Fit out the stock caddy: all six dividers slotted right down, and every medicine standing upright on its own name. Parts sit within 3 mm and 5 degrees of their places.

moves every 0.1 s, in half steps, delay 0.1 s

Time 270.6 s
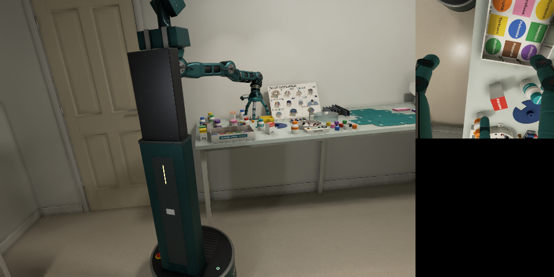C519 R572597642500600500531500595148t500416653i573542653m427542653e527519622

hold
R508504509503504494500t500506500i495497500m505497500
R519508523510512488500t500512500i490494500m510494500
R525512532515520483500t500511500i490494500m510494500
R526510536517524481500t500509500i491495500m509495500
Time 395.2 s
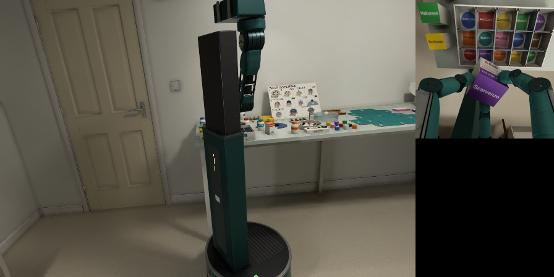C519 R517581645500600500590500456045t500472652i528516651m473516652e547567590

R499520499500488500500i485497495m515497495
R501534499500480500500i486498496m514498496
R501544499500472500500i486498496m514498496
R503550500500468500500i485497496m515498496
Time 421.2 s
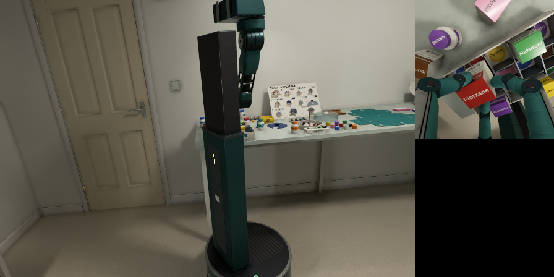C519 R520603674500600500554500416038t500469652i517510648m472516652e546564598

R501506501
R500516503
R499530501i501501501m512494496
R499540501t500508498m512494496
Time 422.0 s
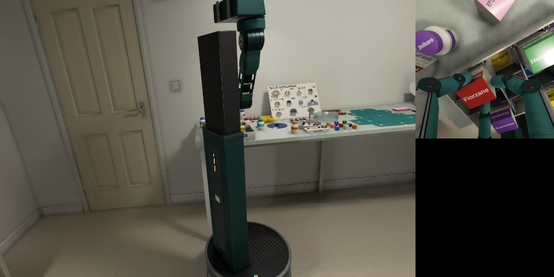C519 R520614674500600500554500416039t500469652i517510649m472516652e546564596

R500514500t500502499i499500500m503499499
Rt500499500m499500500
Rt500499500i500500501
Rt500498500i502501500m499501500
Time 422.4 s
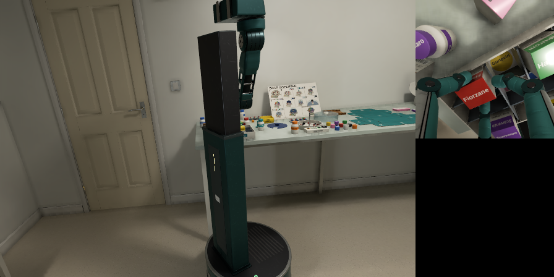C519 R520618674500600500554500416041t500467652i517510649m471517652e547565596

Rt500498500i503502500m498501500
Rt500495500i507504501m496503500
Ri511506502
Rt500498500i510506502m498501500
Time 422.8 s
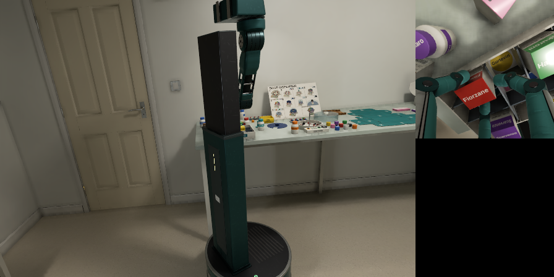C519 R520618674500600500554500416050t500463653i522513650m468519653e547565596

R500498500i507504502m501500500
R500480500i504502501
R503458500
R526450495500498500500i502501500
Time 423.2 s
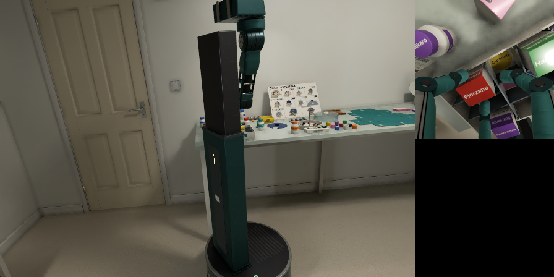C519 R520615674500600500554500416058t500462653i531518652m467519653e547565596

R554456490t500502500i499500500m502499500
R582472482500496500500t500505500i496498500m504497500
R600486477t500505500
R607494476499496499500t500502500i499500500m501499500
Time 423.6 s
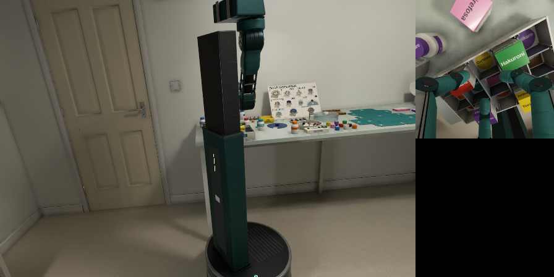C519 R533607672500600501556501417052t500466653i530517652m470517653e550566594

R607500479499496499500t500504499i496498499m505497499
R607502479499496499500t500501500i500500501m501499500
R608504477499496499500t500502499i498499499m503498499
R607504479500496500500t500500501i500500501m499500500
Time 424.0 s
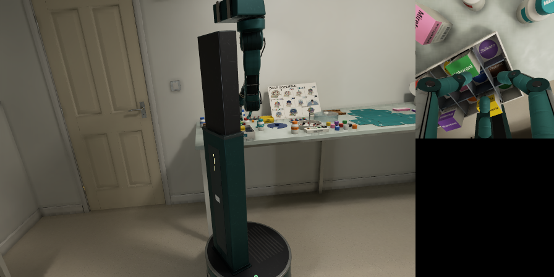C519 R557607667500600500558500419046t500469652i528516652m473515652e558567590

R608504477500496500500
R608502477499496499500
R605502477499496499500
R607504479500496500500
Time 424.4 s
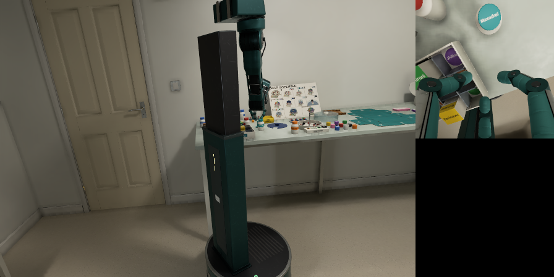C519 R580608663500600500561500420046t500469653i527516653m473516652e565567590

R607504479500496500500
R605502477499496499500
R608502477499496499500
R608502477499496499500
